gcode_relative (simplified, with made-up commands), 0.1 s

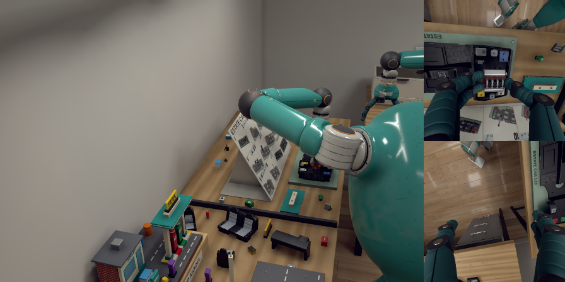R 390 -291 969, 0 0 -100, 83 56 -1, 126, tips 0 -75 146, 12 74 147, -12 74 147. L 384 31 890, -8 8 -99, -70 71 11, 33, tips 0 25 145, 12 -25 146, -12 -25 146. Base. Camera -690 954 1688, 81 -37 -46, -44 -89 -6

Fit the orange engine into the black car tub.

T2 G91 G1 X-0.5 Y2.2 Z-5.4 A0.0 B0.0 C0.0 S18.3
